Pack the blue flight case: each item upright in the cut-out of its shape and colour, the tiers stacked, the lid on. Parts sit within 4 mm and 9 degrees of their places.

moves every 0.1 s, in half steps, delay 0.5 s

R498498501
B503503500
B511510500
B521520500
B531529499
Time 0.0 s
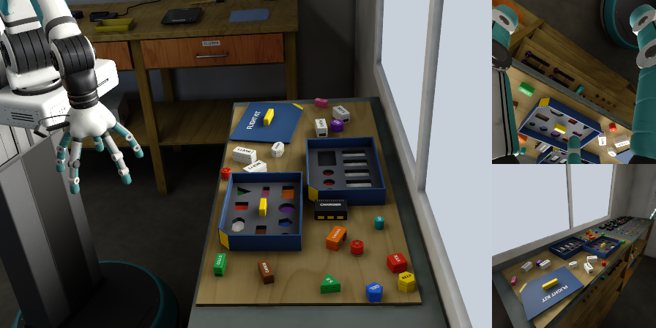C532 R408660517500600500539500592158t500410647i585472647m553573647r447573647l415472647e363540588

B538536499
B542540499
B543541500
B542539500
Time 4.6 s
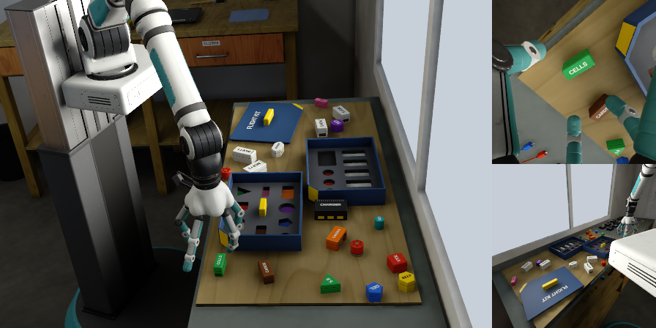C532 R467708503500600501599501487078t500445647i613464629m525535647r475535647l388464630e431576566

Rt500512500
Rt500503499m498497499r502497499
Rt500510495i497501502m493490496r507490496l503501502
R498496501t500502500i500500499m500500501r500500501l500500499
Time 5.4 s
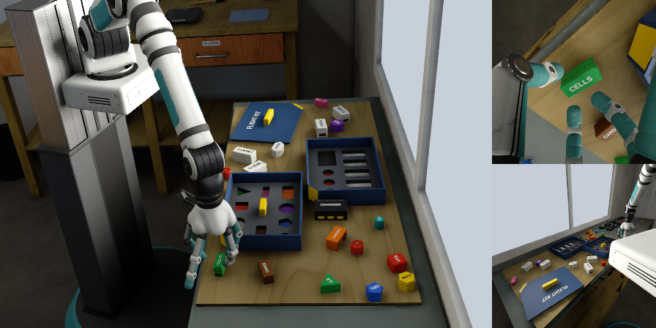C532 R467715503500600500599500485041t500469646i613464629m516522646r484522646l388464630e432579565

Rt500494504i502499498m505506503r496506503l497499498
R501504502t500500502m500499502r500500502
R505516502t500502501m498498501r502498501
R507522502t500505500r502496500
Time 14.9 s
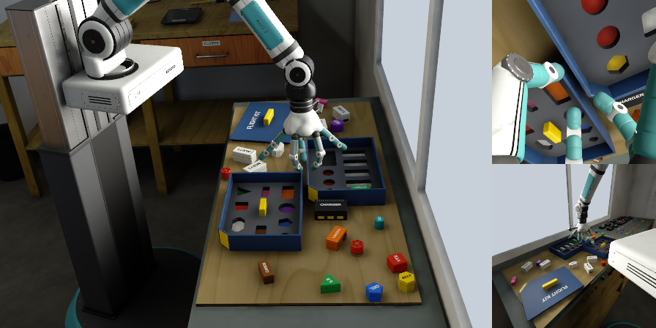C532 R518705583502599489510489401046t500469646i612464630m518525646r482526646l387463629e456563611

R401508538506490504500
R401514538506490504500
R410522533505490502500
R421528529505490502500
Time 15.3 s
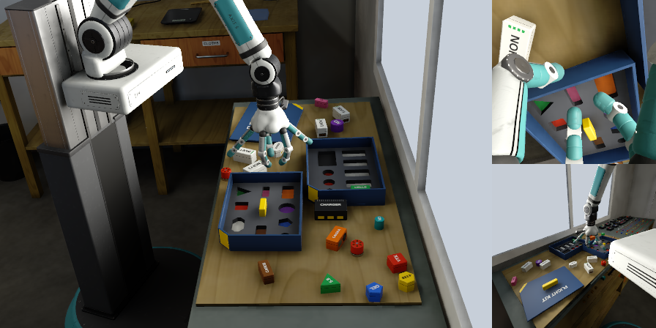C532 R497705592502600494518494402046t500469646i611464631m518525646r482526646l388463630e447554613

R441530520504492501500
R466530512
R484524503
hold
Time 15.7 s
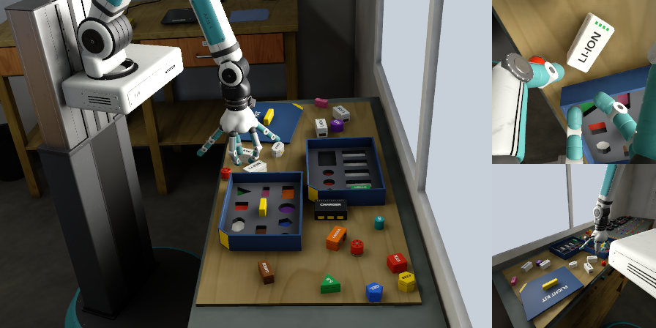C532 R476708600501600498526498404046t500469646i611464631m518525646r482526646l388463630e441550614

R497502499
hold
hold
hold
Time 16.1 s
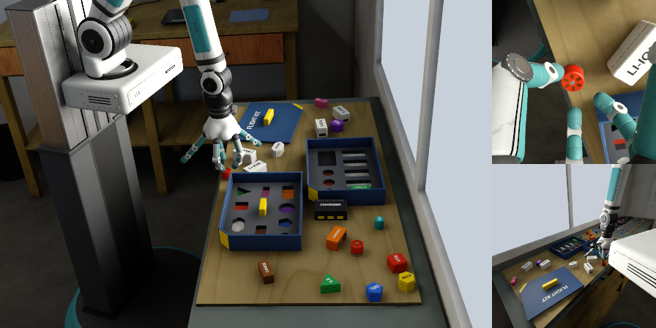C532 R468714603500600500530499405046t500469646i611464631m518525646r482526646l388463630e445553612

hold
R500498500
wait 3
R495510498t500502500m498498500r501498500
R495522498503498501500t500504500m497496500r502496500
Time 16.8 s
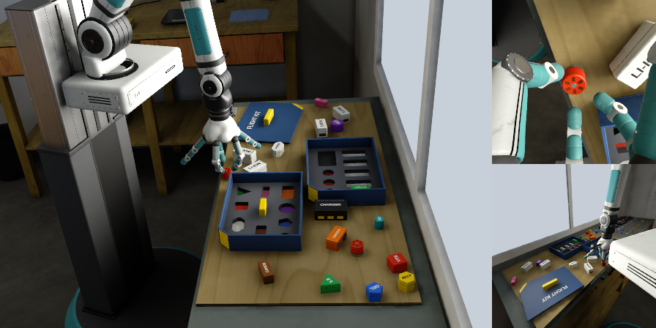C532 R468715603500600500530499404046t500469646i611464631m518525646r482526646l388463630e445553612

R495524498
R496520499t500504500m497496500r502496500
Rt500504500m497496500r503497500
Rt500504500m497496500r503497500
R499498498t500504500m497496500r503497500
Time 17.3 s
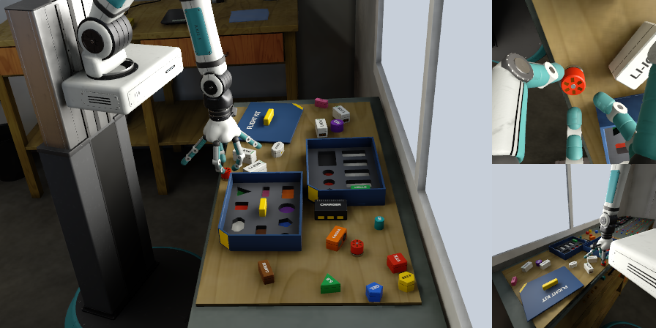C532 R468716603500600500530500405044t500470646i611464631m518524646r482525646l388463630e447555611

Rt500504500m497496500r502496500
Rt500504500m497496500r502496500
Rt500499500m500499500r503496500
Rt500502499m498497499r502498499
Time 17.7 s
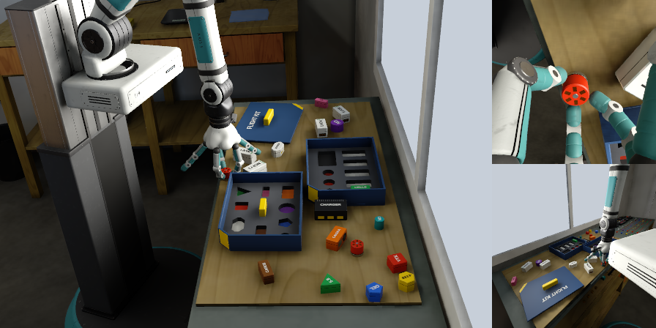C532 R468720603500600501530501405034t500475646i611464631m514520647r485521646l388463630e449557610

Rt500508496i499500501m496493496r504495497l502501502
Rt500513493i496501504m493491494r506493494l505502505
R498496501t500511495i493502506m495493495r504494496l507502506
R498480501i493502506l507502506
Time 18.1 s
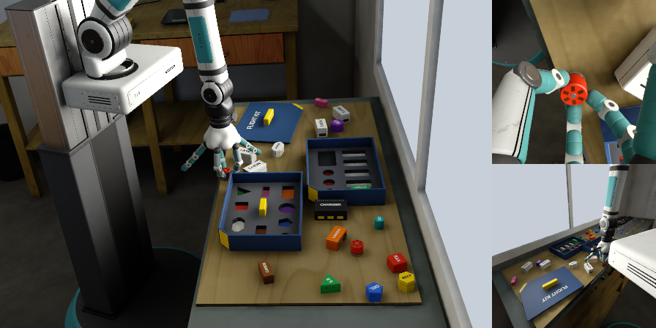C532 R468720603500600501530501405027t500478647i611464631m512517647r487518647l388463630e449557610

R504462499t500509496i494502505l506502505
R522448497i495502504l506502505
R546440493t500510495i496501503m495492496r505493496
R573444490t500511494i497501502m494491495
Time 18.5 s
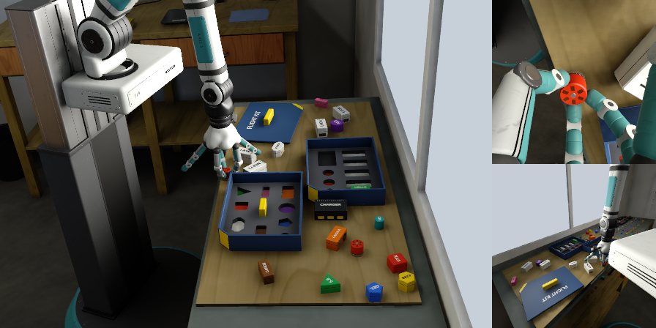C532 R468720603500600501530501405025t500479646i609464632m512516647r488517646l390464632e449557610

R591456488500502500500t500512494r506491495l502501501
R601468486t500513493m493490494
R604478488i498501501l501501501
R606486487i497501502l504501502
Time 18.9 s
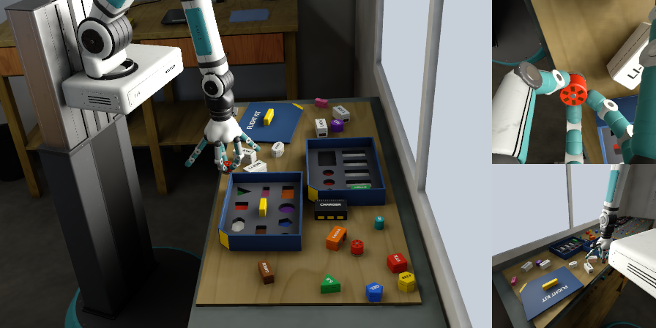C532 R472711603500600501531501405025t500479646i602467638m512516646r488517646l398467638e442551614

R606492487
R605496485499502498500i497501502l502500501
R603500486i498501501l503501502
R604506488
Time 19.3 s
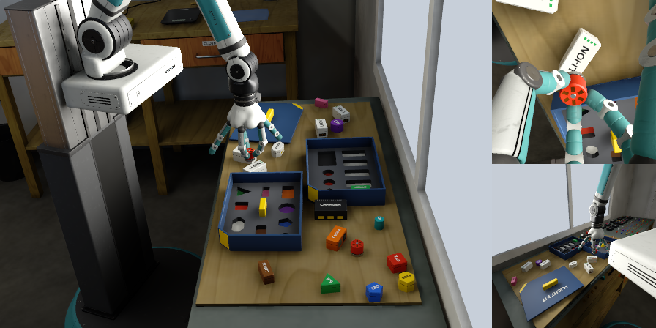C532 R492703600499600500530501404025t500480646i600468640m511516646r488517646l401468640e445552615

R602514488
R585528490i498500501l501500500
R564538491
R538540493
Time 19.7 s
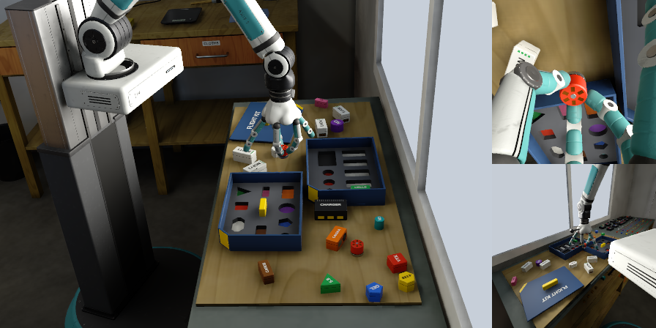C532 R516702598499600500529500404024t500480646i596469642m511516646r488517646l404469642e455561614

R516534497r507491494l502501501
R504518499
hold
hold
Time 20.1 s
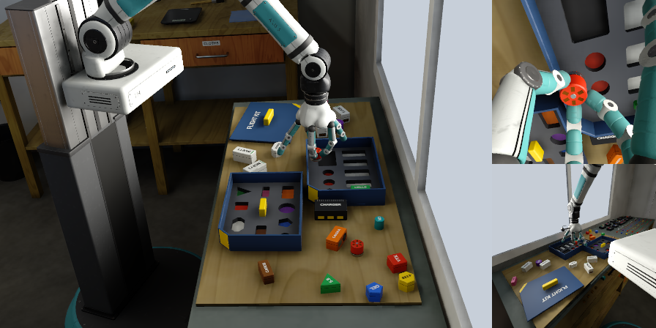C532 R536707595499600500529500404024t500480646i595469643m511516646r488517646l407470644e466575613

hold
R499502498502502499500
R499506498
R499508498502502499500
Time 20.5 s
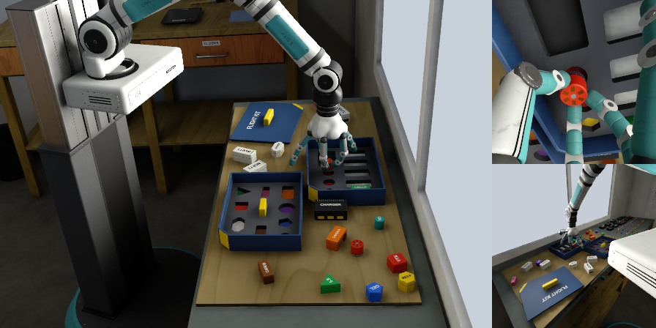C532 R540713595500600500529500404024t500480646i594469643m511516646r488517646l408470644e469579613

R497506499
R497508499
R497510499
R497512499
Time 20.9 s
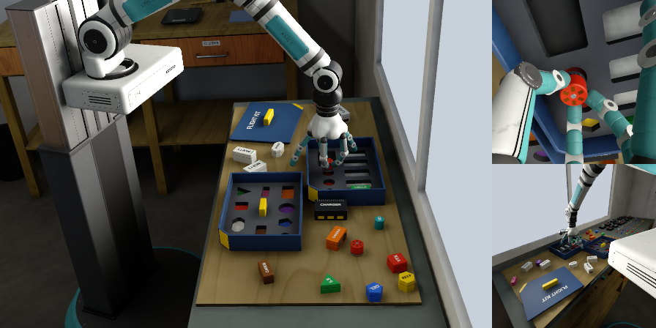C532 R540714595500600501528501404024t500480646i594469643m512516646r488517646l408470644e469580612

R497510499
R497506499
hold
hold
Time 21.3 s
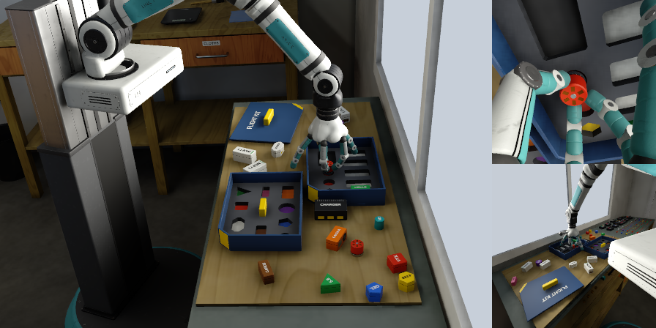C532 R540716595500600501527501404024t500480646i594469643m512516646r488517646l408470644e470582612

hold
hold
Rt500510495m495492496r504493496l501500500
Rt500503499m498497499r501498499
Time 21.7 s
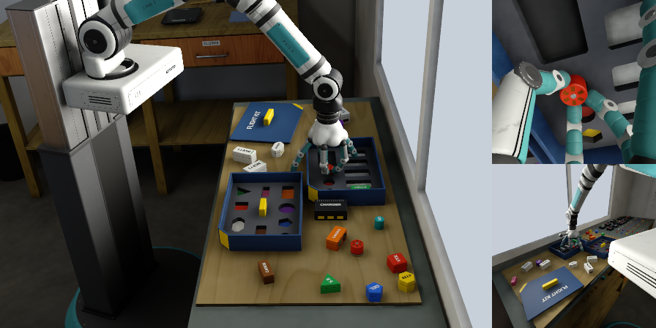C532 R540718595500600501527501404024t500480646i594469643m512516646r488517646l408470644e470583612

Rt500499500m500501500r500501500l499500500
Rl499500500
Rt500499500m501501500r500501500
Rr500501500
Rt500498499m502502499r498502499
Rt500497499
Rt500498500r499501500
Ri509497494m501502501r499501501l490497494
Rt500499501i514496490m501502501l485495490
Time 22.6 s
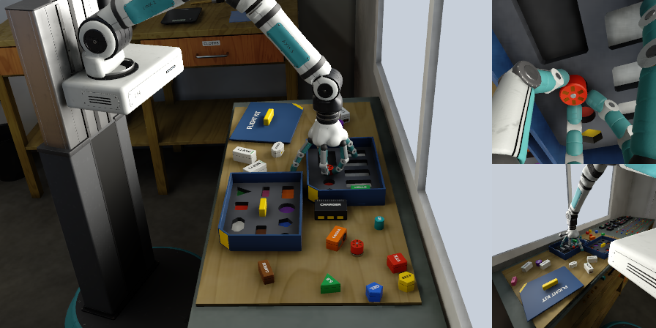C532 R540718595500600501527501404028t500478646i594469643m513518647r487518646l408470644e470583612

Ri515496489l485495489
Ri511497491l488496490
Ri507498494l492497493
Ri505498496r499500500l494498495
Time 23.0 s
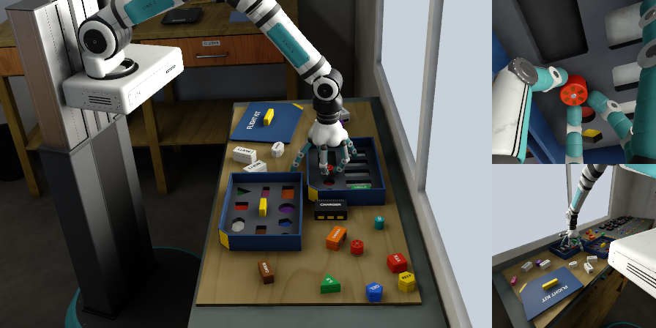C532 R540718595500600501527501404033t500475646i594469643m514519646r486520646l408470644e470583612

R497494499t500498500m501501500r499502500
R498480501t500495500m503504500r497505500
R498466505499498498500t500491500m505507500r495507500
R499460528499484498500t500493500m505506500
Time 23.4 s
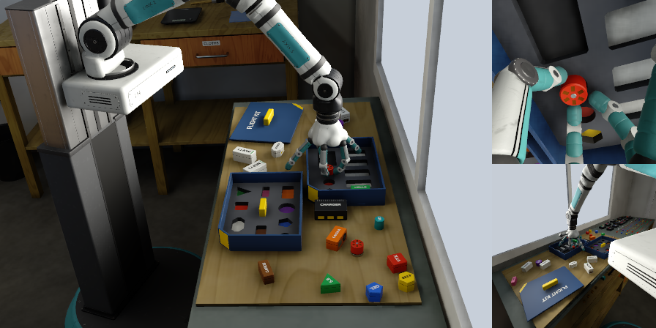C532 R540718595500600501527501404035t500475646i609465632m515521647r485521646l392465633e470583612

R500460557500470500500
R502468580500458500500
R502478592500452500500
R504488598500448500500
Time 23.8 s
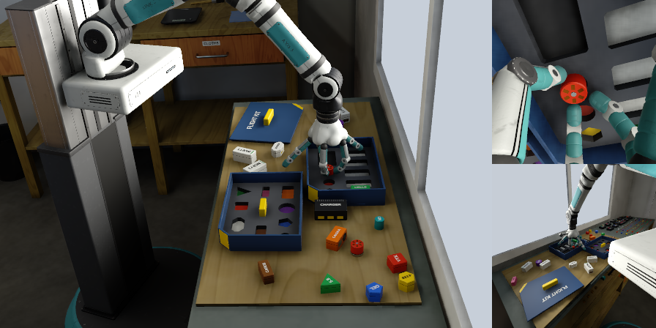C532 R540716595500600501528501404041t500471647i613463629m516523647r484523646l387463629e469580612

R502494599500448500500
R502496599500448500500
R502496599500448500500
R502498599500448500500
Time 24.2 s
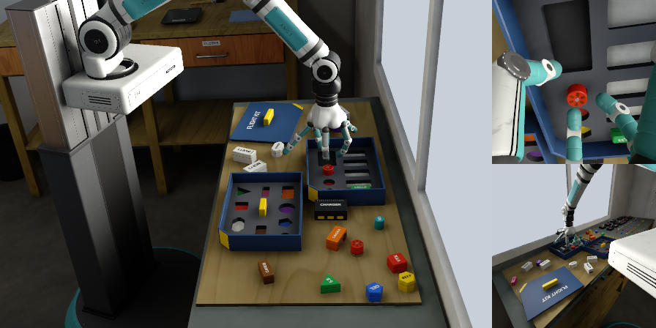C532 R541709608501600501550501414052t500466647i613463629m520528647r480528646l387463629e467575621

R502498599500448500500
R502500599500448500500
R501504597500450500500
R500512587502454499500
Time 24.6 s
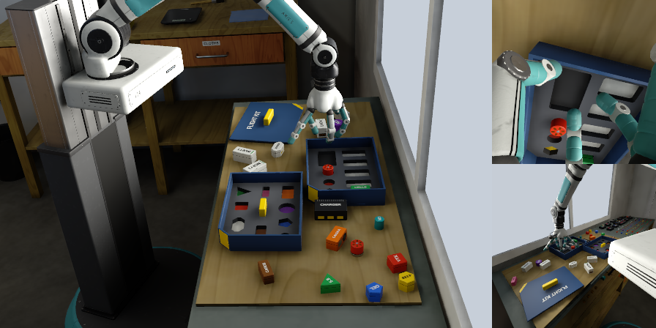C532 R542707630500600500580500440053t500466647i613463629m520528647r480528646l387463629e468574632

R501518571502462499500
R501522546502474499500
R500522525500486500500
R497514510
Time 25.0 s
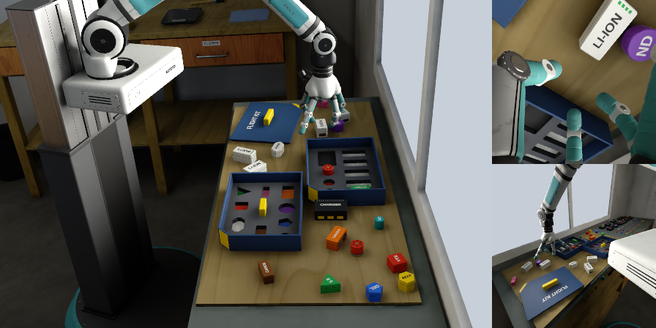C532 R543708652500600500597500475053t500466647i613463629m520528647r480528646l387463629e468577643

hold
R497496499501500497500
hold
hold
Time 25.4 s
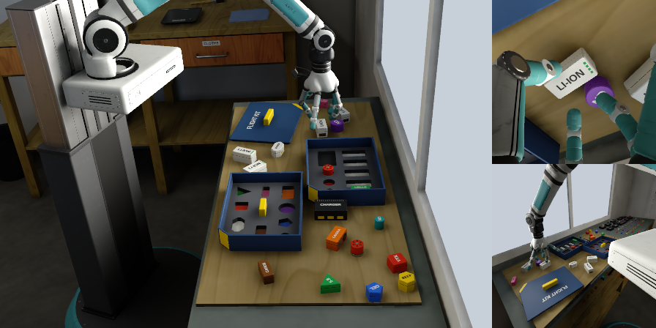C532 R544712665500600500600500500053t500466647i613463629m520528647r480528646l387463629e470581649

R497510499t500502500m499499500r501499500
R495522498501498502500t500505500m497496500r503496500
R494524496
R495520498t500505500m497496500r503496500
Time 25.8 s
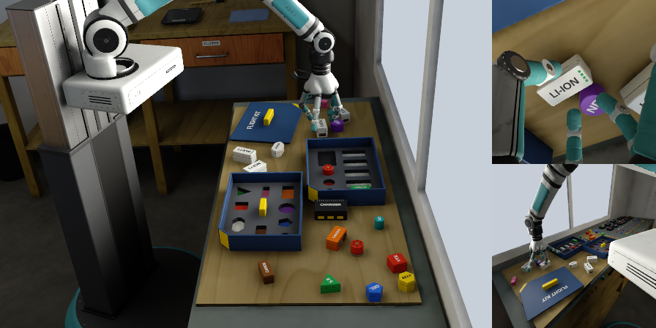C532 R544714666500600500600500501053t500466647i613463629m520528647r480528646l387463629e470581649

R497510499t500505500m497496500r503496500
Rt500505500m497496500r503496500
Rt500505500m497496500r503496500
Rt500505500m497496500r503496500
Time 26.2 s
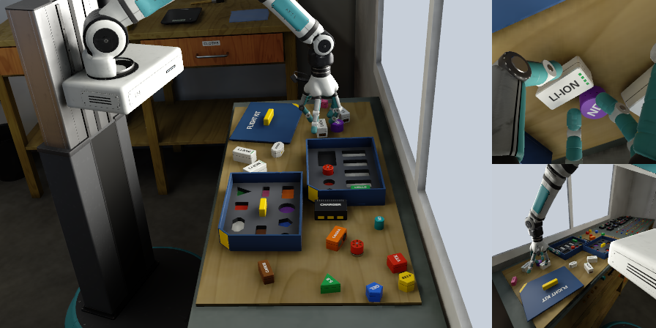C532 R543717666499600500600501502048t500469647i613463629m519526647r481526646l387463629e472584649

Rt500501500m499499500r500499500
Rt500507496i499500501m496495497r503495497l502501502
Rt500514493i496501504m493489494r507490494l506502505
Rt500518489i493502506m490486491r510486491
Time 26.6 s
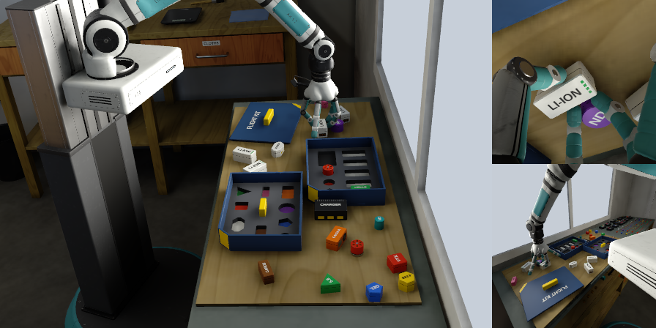C532 R543719666499600500600501502037t500474647i613463629m516522647r485521647l387463629e472585649

Rt500517490i493503506m492486492r509487492l506502505
R497494499t500518491i494502505r507486493l506502505
R499478498t500517491i494502505l506502505
R501460491499494498500i494502505l506502504
R505446473501478496500i494502504m494486493l506502504
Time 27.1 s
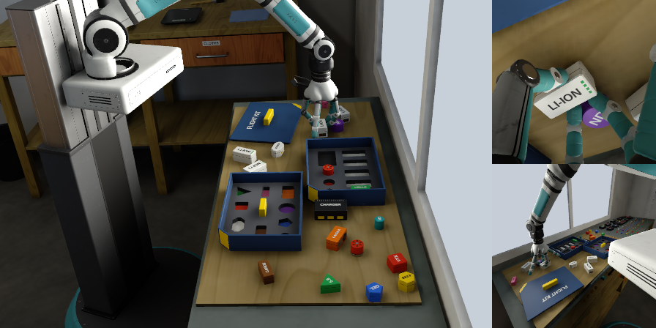C532 R543719666499600500600501502032t500477646i611464631m514520646r487520646l390464632e472585649

R512440454501460496500i497501502r506486493l507502504
R518444435502444493500r505486493l507502504
R522454423502432493500i497501501l507502504
R525466418504428492500m495486493l506502503
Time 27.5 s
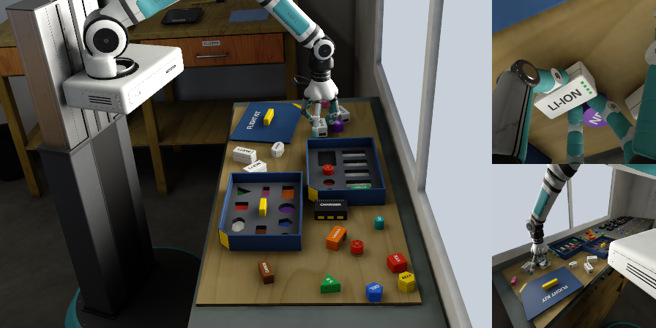C532 R544717666500600500600500503030t500477646i604466637m512520646r488519646l397467638e471583649

R525476418504428492500
R525482418504428494500i495502503l503501502
R525488418506428494500i494502503r505486493
R525498418507428496500
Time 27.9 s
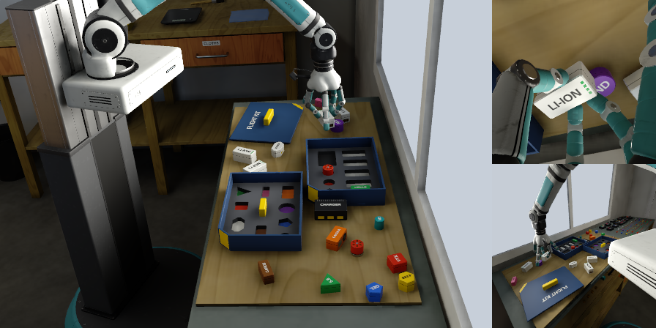C532 R547706655504600502593496536030t500477646i599468640m513519646r488519646l405469642e468575641

R523506420507430496500
R521524432507438496500i498501501m496485493r504485493l500500499
R517540444505450496500
R509544465502470499500
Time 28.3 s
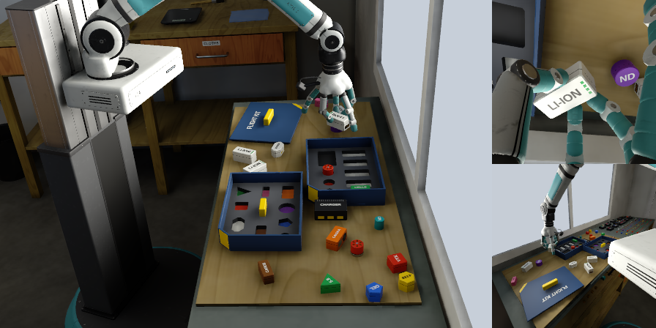C532 R553701637506599509561490578030t500477646i594469643m513519646r488519646l410471645e469576630

R503534484502486499500l501500500
R498518494
R497504499499498498500
hold
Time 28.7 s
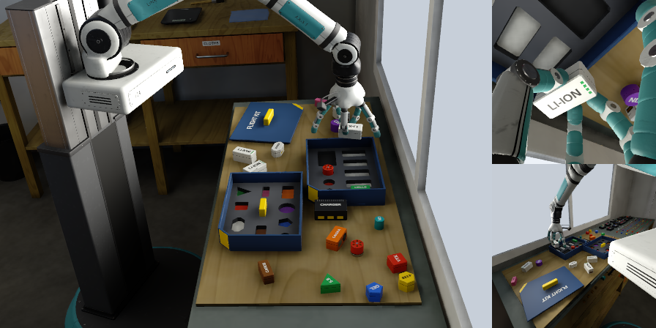C532 R558705621502599516517483597030t500477646i590471645m513519646r487519646l411471645e474587621

hold
R497496499m497485493r503485493
hold
hold
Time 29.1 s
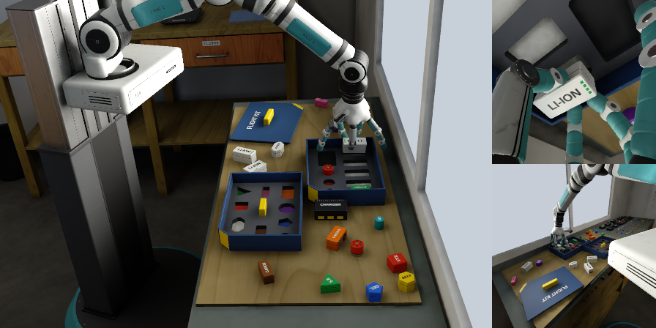C532 R560712618501598518507482598030t500477646i589471645m513519646r487519646l411471645e476592619

R496494499
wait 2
Rt500518490m498484493r502484493
hold
R497500497501500497500
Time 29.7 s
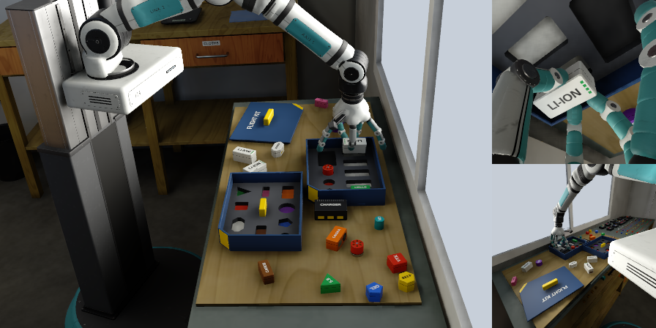C532 R559712618501598517507483598030t500476646i589471645m513519646r487519646l411471645e476591619

R496502495502502495500
R496504495502502495500
R497506499
R498510501502500499500t500519490m499485494
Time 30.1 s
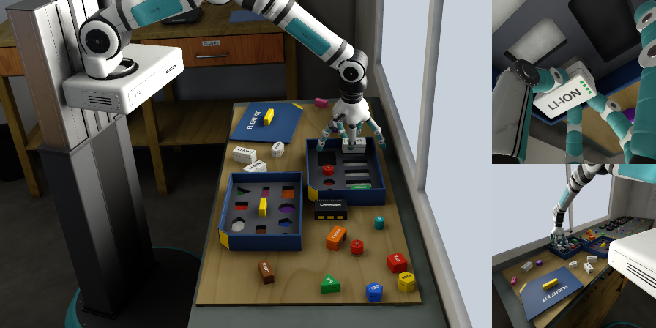C532 R559711618501598517507483598030t500476646i589471645m513518646r487518646l411471645e476591619

R498510501
R497510499
R498510501
R496508501r501485494
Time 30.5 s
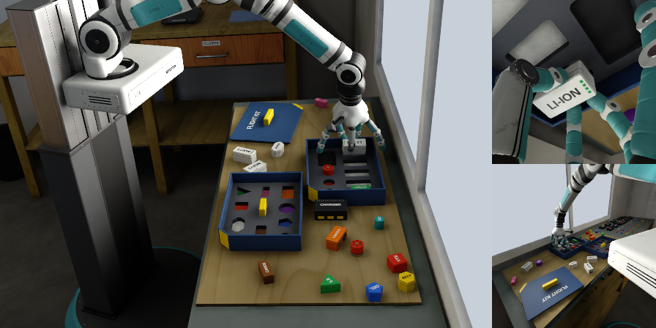C532 R559713618504598519507481598030t500476646i589471645m513518646r487518646l411471645e475591619

hold
R497498499
hold
hold
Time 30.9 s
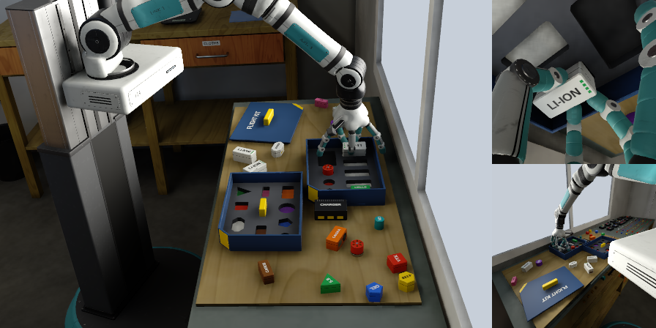C532 R559716618504598519507480598030t500476646i589471645m514518646r487518646l411471645e476593618

R497498499t500510495m499493497r501493497
Rt500499500m500499500r500499500
Rm501500500r499500500
Rm501501500r499501500
Rt500500499
Rt500499500i502499499m502501500r498501500l498500499
Rt500497500m503503500r497503500
Rm503503500r497503500
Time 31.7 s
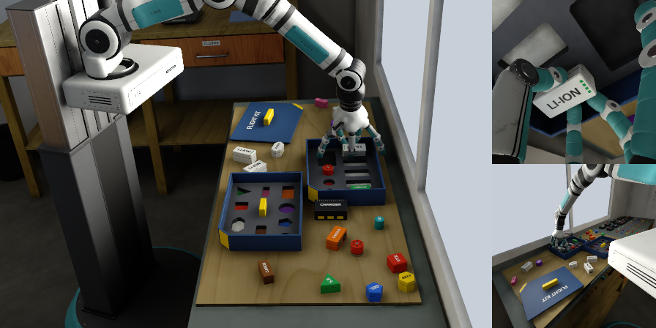C532 R559716618504598519507480598033t500474647i589471645m514519646r487519646l411471645e476593619

Rt500499500m502502500r498502500
Rm501500500r499500500
Rm500499500r500499500
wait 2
R497480499t500497500i507498496m502502500r498502500l493497496
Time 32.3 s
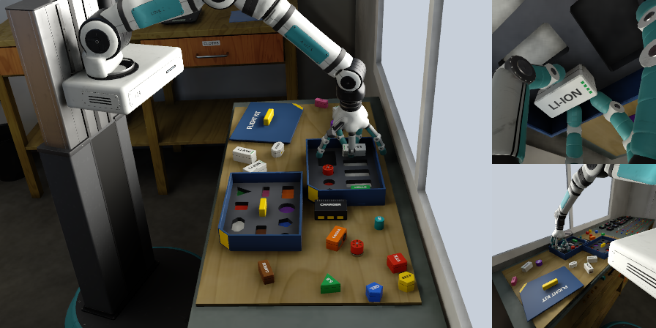C532 R559717618504598519507481598041t500471647i591471644m517523646r484523646l410471644e476593619

R497462503500504500500t500494500i514495491m503505500r496505500l489496494
R495450527498516501500i516495490m503505500l483494490
R492454558494528502500i514495490l488496492
R496468586492540503500i509497493l490497492
R497486602492550503500i506498495l494498494
